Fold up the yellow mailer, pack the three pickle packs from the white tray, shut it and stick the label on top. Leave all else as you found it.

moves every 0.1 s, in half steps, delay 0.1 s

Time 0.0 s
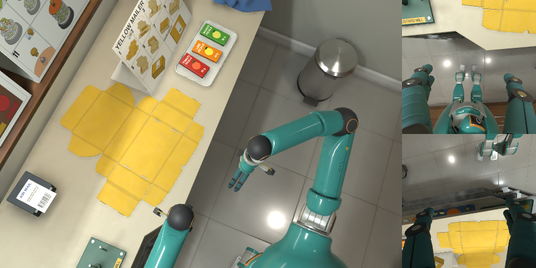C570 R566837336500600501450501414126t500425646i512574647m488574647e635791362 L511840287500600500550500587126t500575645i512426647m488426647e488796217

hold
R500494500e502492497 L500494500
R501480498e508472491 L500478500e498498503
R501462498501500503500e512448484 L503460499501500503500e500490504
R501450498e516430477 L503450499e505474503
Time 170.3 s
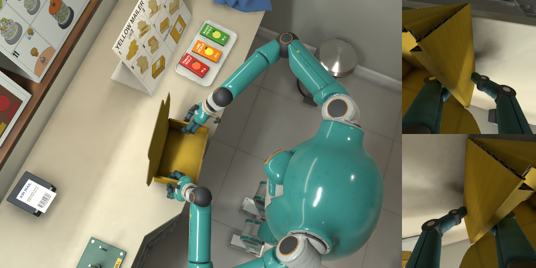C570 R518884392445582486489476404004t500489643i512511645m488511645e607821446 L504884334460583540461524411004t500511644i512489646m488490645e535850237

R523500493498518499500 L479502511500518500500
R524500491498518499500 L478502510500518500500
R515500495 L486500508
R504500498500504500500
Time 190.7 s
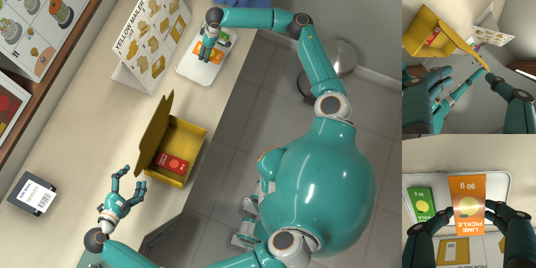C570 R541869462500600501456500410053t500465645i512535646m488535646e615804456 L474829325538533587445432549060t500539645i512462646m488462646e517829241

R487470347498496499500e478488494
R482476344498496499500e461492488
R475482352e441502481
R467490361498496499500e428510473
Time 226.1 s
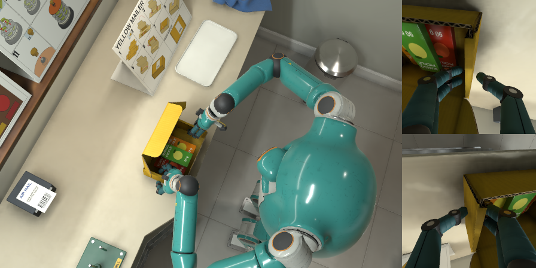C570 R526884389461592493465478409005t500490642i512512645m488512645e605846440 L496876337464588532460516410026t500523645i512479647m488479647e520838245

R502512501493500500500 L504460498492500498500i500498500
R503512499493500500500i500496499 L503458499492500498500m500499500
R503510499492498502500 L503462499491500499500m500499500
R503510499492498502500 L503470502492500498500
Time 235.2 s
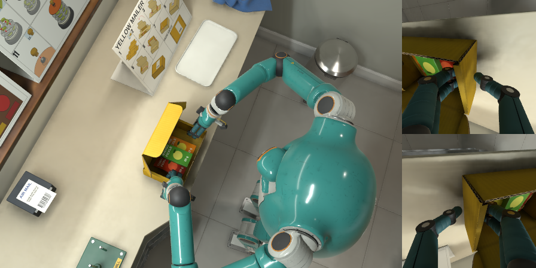C570 R526883389460591488466473410025t500479645i512520647m488521646e607846441 L503882333487590542452531418016t500517645i512483646m488484646e525842236

L501506498504500498500t500497501i500503501
L498504499504500498500t500499500i500501500m500501500
Lt500495498i500504498m500504498
L500502500t500499500i500503500m500501500
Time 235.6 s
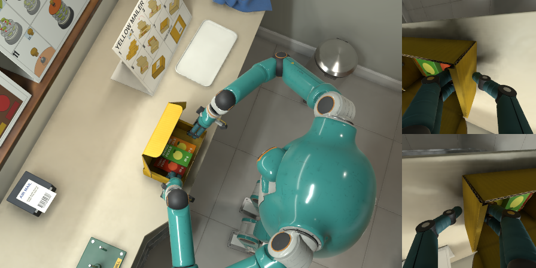C570 R526883389460591488466473410025t500479645i512520647m488521646e607846441 L502883333488589544452534419011t500514646i512485647m488487647e526843235

Lt500499500i500501500m500501500
Lt500496499i500502500m500504499
Lt500492497i500505498m500507497
Lt500490495i500507497m500509496
hold
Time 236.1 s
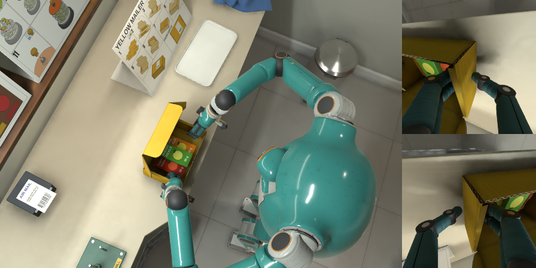C570 R526883389460591488466473410025t500479645i512520647m488521646e607846441 L502883333488589544453534419006t500512645i512488646m488489646e526843235

L502502501t500490496i500507497
Lm500508497
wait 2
R499484497504504498500t500499500i500501500
R498466496509506496500t500498500i500502500m500501500
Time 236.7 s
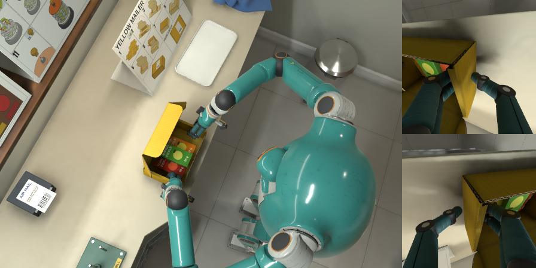C570 R526882389460591489464474410025t500478645i512520647m488521646e606846441 L503883333488589544453534419006t500512645i512488646m488489646e526843235

R496452495513506494500
R495446497516506493500m500502500
R490438501518504494500m500501500
R487440502518500494500
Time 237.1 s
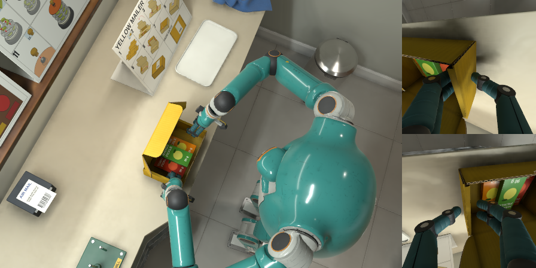C570 R525870388463593501460485410028t500477645i512522647m488522646e596839439 L503883333488589544453534419006t500512645i512488646m488489646e526843235

R486462489512500496500
R480484471i500499500
R468496445t500501500m500499500
R455498424499500502500t500500501m500501500
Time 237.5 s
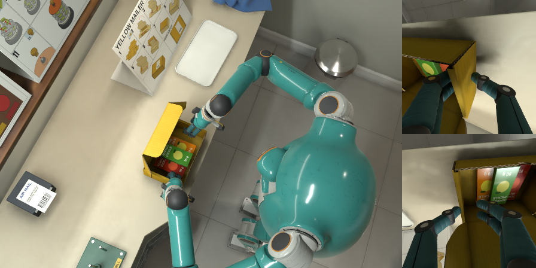C570 R521865382465594506460491409028t500477645i512522647m488522646e586835433 L503883333488589544453534419006t500512645i512488646m488489646e526843235

R448498412t500503499i500497499m500497499
R448500412497500501500t500502500i500498500m500498500
R454500418t500503499i500497499m500498500
R457502425496498500500t500502500i500499500m500498500
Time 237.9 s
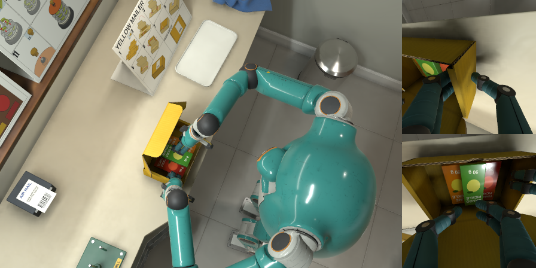C570 R510865363465594504460489409023t500479645i512519646m488520646e572835418 L503883333488589544453534419006t500511645i512488646m488489646e526843235

R457502432496498500500t500502500i500498500m500499500
R458504437496500500500t500506498i500495499m500496499
R462504444496500500500t500501500i500499500m500499500
R465504453496500500500t500504499i500497499m500496499
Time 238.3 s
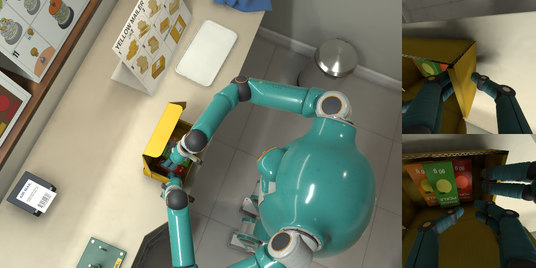C570 R501866350466594501460487409016t500483644i512516646m488518646e565833405 L503883333488589544453534419006t500511645i512488646m488489646e526843235

R470506465t500499501i500500501m500501500
R477508477t500498501i500502501m500500501
R487506487
Ri500501500
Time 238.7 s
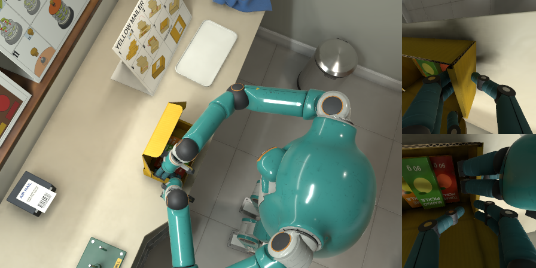C570 R496867344466594500460486409018t500482645i512517647m488518646e562831399 L503883333488589544453534419006t500511645i512488646m488489646e526843235

R500500500
hold
R500502500
R500510500
R500520500
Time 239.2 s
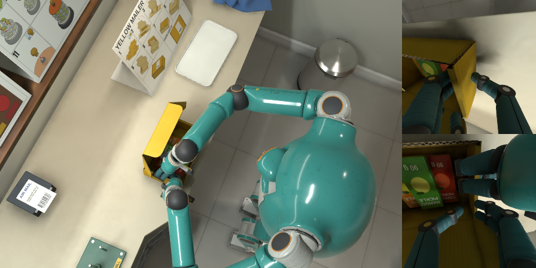C570 R495868344466594500460486409019t500481645i512517647m488518647e562832399 L503883333488589544453534419006t500511645i512488646m488489646e526843235

R502520501 L500502500
R502516501
R502520504i500501501 L500504500
R502522504
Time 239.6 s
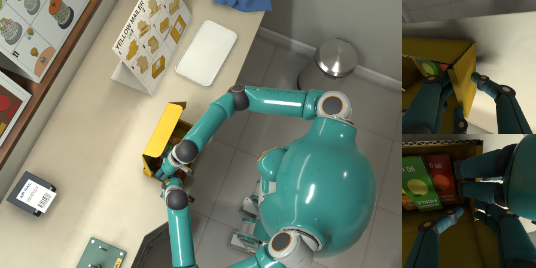C570 R495870344465594499460484410019t500481645i512517645m488518647e563833399 L503883333488589544452534419006t500511645i512488646m488489646e526843235

R504526505 L500506500
R504528505 L500508500
R504530505502500497500i500502503 L500508500
R504532505i500502504 L500510500
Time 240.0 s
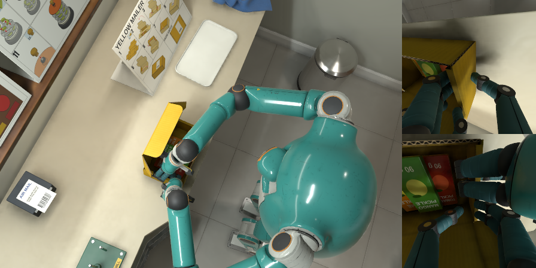C570 R495870344465594498460483410018t500481645i512517644m488518647e564834400 L503884333488589544452534419005t500510644i512488646m488488646e526843235

R506532506 L500510500t500493497i500508497m500509497
Ri500503505 L500512500
R504532505
Ri500504506
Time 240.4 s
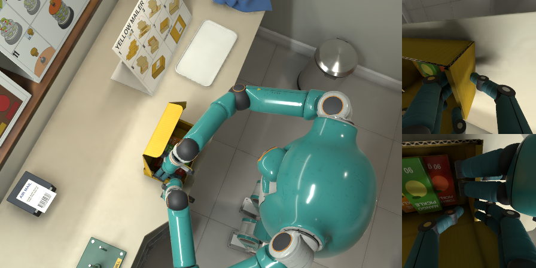C570 R496870344464593497460482410018t500481645i512516644m488518647e564834400 L503884333488589545452534419005t500509643i512487646m488487647e527843235

Ri500505506 Lt500495499i500510496m500511496
hold
Ri500506506
Ri500507506
R501532505 L497508501t500493497i500512495m500512495
R501518503i500508506 L497506501t500486494i500517493m500518492
R502502501i500508506 L497502501t500485493i500518492m500519491
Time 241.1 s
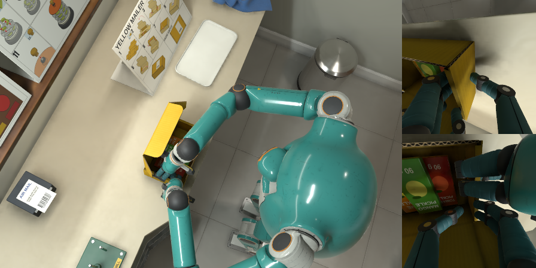C570 R496870344465594497460483410018t500481645i512516647m488518647e564834400 L503884333488589545452534419004t500509643i512487646m488488646e526843235

R502492501i500508505 Lt500485493
R506486501i500509503 Lt500486494i500516493m500516493
R514482511 Lt500489496i500514494m500514494
R525484524t500498500i500500497m500502500 L497502501t500493497i500510496m500510496
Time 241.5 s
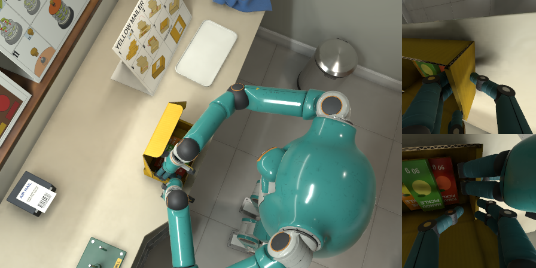C570 R498867345466594499460485409022t500481645i512524651m488518647e563833401 L503884333488589544452534419004t500509643i512488646m488488646e526843235

R534492544504500500500t500497500i500496496 Lt500497499i500504499m500504499
R544496562506500501500m500503500 L500500500t500500499i500499500m500499500
R552498576504500500500t500497500i500500498m500503500 L500500500t500501500i500498500m500498500
R556498585504500500500t500496500i500503499m500504500 L500498500t500499499i500501499m500501499
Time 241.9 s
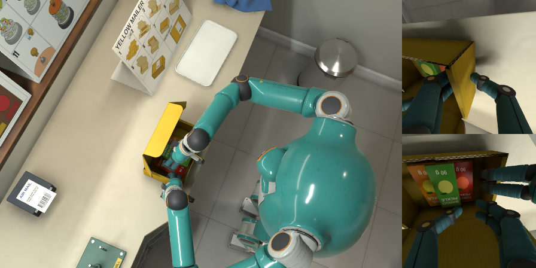C570 R507865357465593502460487409025t500478645i512521647m488520647e569834413 L503884333488589544452534419008t500511644i512486646m488486647e526843235

R554498584502500501500 L500498500497500501500t500500499i500500499m500500499
R549498577t500496500i500504500m500504500 Lt500503499i500497499m500497499
R545498572497502501500 L502500501495500501500t500508501i500494500m500494499
R545496569495502501500t500496500i500504500m500504500 L502500501493500503500t500509502
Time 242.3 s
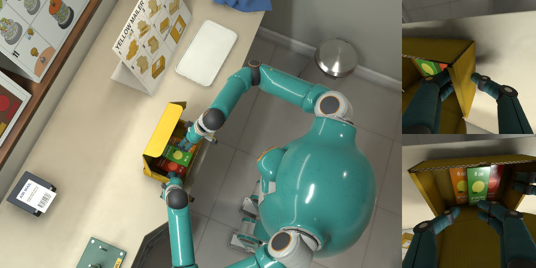C570 R518863375463593503460487409034t500474645i512525647m488525647e581836429 L503883333487590542452532418014t500514643i512483646m488483646e525842236

R545496569495500501500 L501500503493500503500t500508502i500496501m500495501
R541496564495500501500 L502500501495500501500
R523498540
L500502500497500501500i500499500m500499500
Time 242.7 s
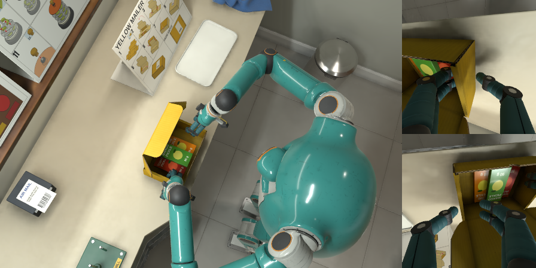C570 R526862387461592499460482410039t500471645i512527647m488527647e594836440 L503882333486591539452528417026t500522645i512479647m488479647e524841238

hold
hold
hold
hold
R502502501
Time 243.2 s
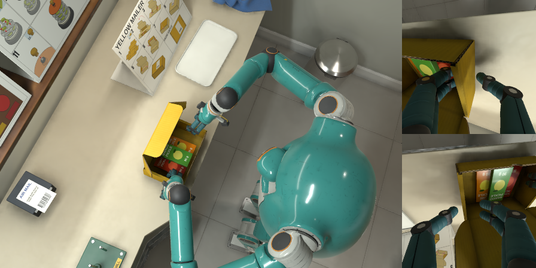C570 R526862387462592499460483410039t500471645i512528647m488527647e594836439 L503882333485591538452527417026t500522645i512479647m488478647e524841238

R502504501 L503504499
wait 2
L500500500
hold
R504498509489510495500t500498500i500502500m500503500 L500480500500498500500t500503500i500498500m500498500
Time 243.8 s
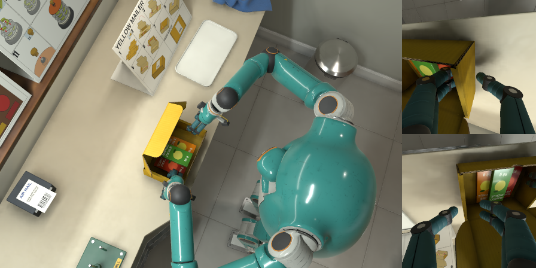C570 R526862387462592499460483410039t500471645i512528647m488527647e594836440 L503883333486591538452527417027t500522645i512478647m488478647e524842238

R512492526470532489500 L502442501499492502500
R517488538454548484500t500496500i500504500m500504500 L502418504498486503500t500505500i500496500m500496500
R519490542450550482500 L502422504497484505500
R517490541450550482500t500495500i500505500m500504500 L500438500500478496500t500505500i500495500m500495500
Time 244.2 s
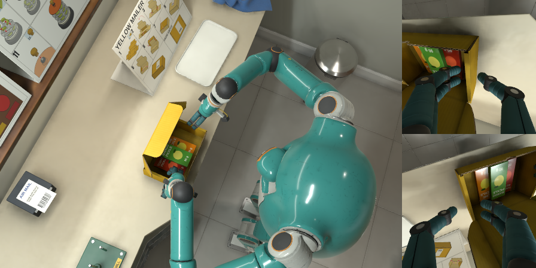C570 R529860393468593485438467429045t500468645i512530647m488531647e603839443 L503870334481591536457526413033t500526645i512476647m488475647e520835241

R515490537452550483500t500497500 L499460495507466476500
R511490535452552483500t500496500i500505500m500505500e541528502 L491472488512454461500t500505500i500494500m500495500
R510490534453552481500t500497500 L487480478516448451500i500496500
R509492531452550483500t500495500i500505500m500505500 L483484471519446449500t500505500i500494500m500495500
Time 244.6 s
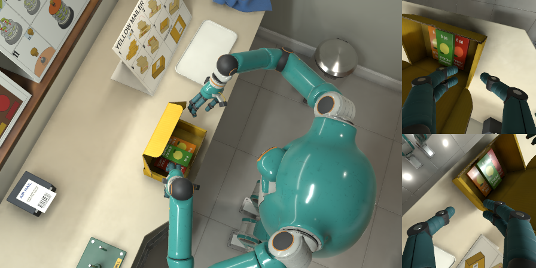C570 R532858400470588463413458473054t500464645i512535647m488535647e612845444 L502861332489592538489537408044t500531645i512470647m488470647e520835240

R508492529452550483500 L481486463520446447500i500496500m500496500
R506492525450550482500t500495500i500505500m500505500 L478488459519444446500t500505500i500495500m500494500
R504492521452550483500 L478490456519444446500i500496500
R503494518455548477500i500503500 L478490459520446447500t500505500i500495500m500494500
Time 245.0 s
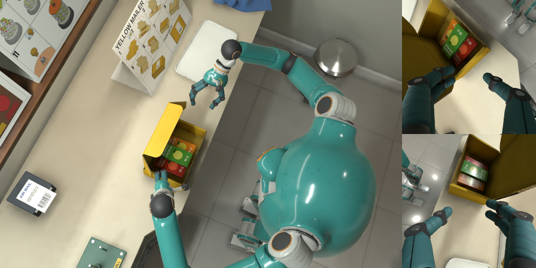C570 R534856406463575445407470521064t500459645i512540647m488540647e621851443 L499858324507586551543543421054t500536645i512465647m488465647e525838231

R500492516457546467500 L480492460520444447500i500496500
R494492517458544461500t500499500m500501500 L483492466517444445500t500505500i500495500m500495500
R491494518458542458500i500501500m500501500 L484492472514446443500
R491494518458542458500t500499500i500501500m500502500 L484492481507448441500t500503500i500497500
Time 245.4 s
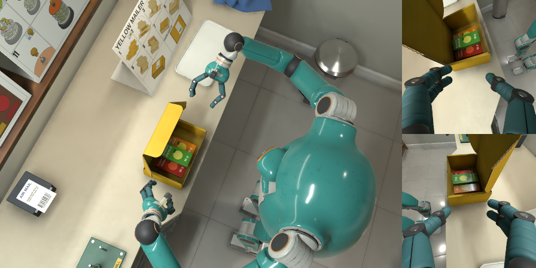C570 R533854409460566436418505557067t500457645i512542647m488542647e622852442 L495855316515573567585526453064t500541645i512460647m488460647e532842224

R490494517459542456500t500499500 L482492487500448434500
R485494517460540457500t500499500i500501500 L479490492498450431500m500499500
R483494516459542456500t500499500i500501500 L475490494496450430500t500501500i500499500m500499500
R482494515458540458500t500499500 L473492498496450430500t500501500i500498500m500498500
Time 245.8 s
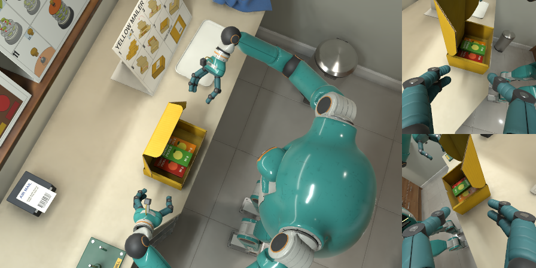C570 R530852413458557429452552570069t500456645i512543647m488543647e621852442 L490853313522562576596473495068t500543645i512458647m488458647e532842224

R478494513456538457500i500501500 L473494502496450430500
R474494512457534455500 L473494507496452430500t500501500
R467494513454532453500 L471494513496456425500
R461496511453530455500t500499500i500501500m500501500 L470494519497460423500t500501500
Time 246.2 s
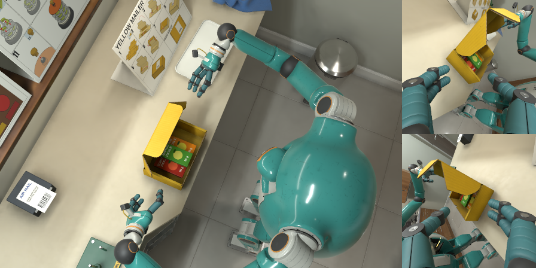C570 R525850415456548424487581558070t500456645i512543647m488543647e617851441 L485851314524553582570432523070t500544645i512457647m488457647e530841227

R456496506453530455500 L465494528497462423500
R457496502453532455500 L464494532497462423500
R460496497453532455500 L464494537500462423500
R465498488456530457500i500501500m500501500 L471496536500462423500t500501500i500499500m500499500
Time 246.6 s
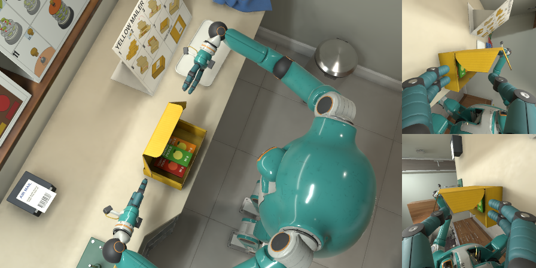C570 R516849416452535420528593524071t500455645i512544647m488544647e611852439 L477849321526539588513408536071t500545645i512456647m488457647e526842234

R472498481460526462500 L481498535498464422500
R478500468470518472500e494522480 L498498541499472441500
R476500450485510486500 L518500555499486471500
R481498454 L523500551500496493500
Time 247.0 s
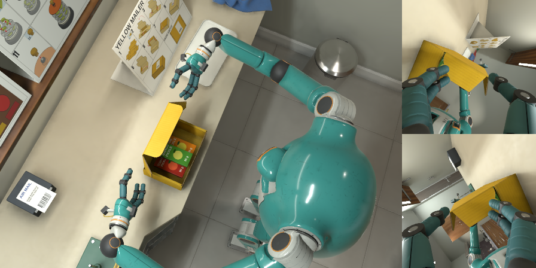C570 R510849411447526420552585494072t500455645i512544647m488544647e609856435 L475849330521527594460415534072t500545645i512456647m488456647e526844237

R491498476 L512498526
hold
hold
hold
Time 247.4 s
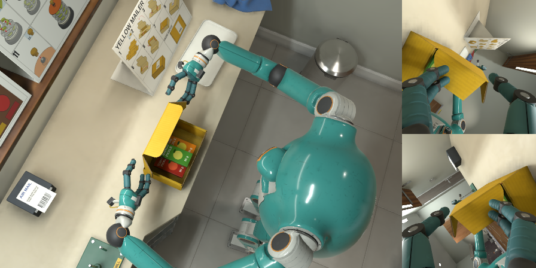C570 R508848406446527420552585493072t500455645i512544647m488544647e608856434 L477848335521527594459415533072t500545645i512456647m488456647e526845238

hold
hold
L498500499
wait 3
R499498483 L513500513
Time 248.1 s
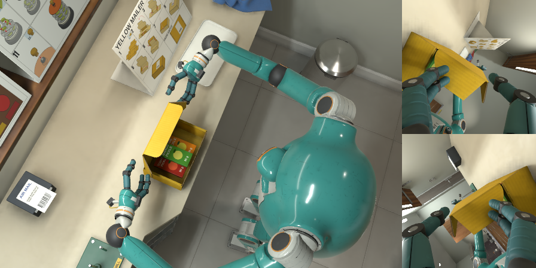C570 R508848406446527420552585493072t500455645i512544647m488544647e608856434 L477848335521527594460415533072t500545645i512456647m488456647e526845238

R497498466 L524500526
R493500461 L524500531
R487500467 L516500531
R484500472 L512500531
